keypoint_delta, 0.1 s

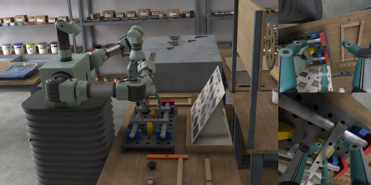R 3 763 1746, -1 100 3, 19 -3 98, 51, tips 0 -9 147, 28 24 147, -47 28 147. L -43 606 1902, 0 100 0, -20 0 98, 103, tips 0 60 147, 52 -30 146, -51 -30 147. Base. Camera 867, -2 35 94, 100 7 0

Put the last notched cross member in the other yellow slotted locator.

R500500500501500504500500496t500501499i500500500m500500500 L500500500499500505501500496t500500500i500500500m500499500 B500500500
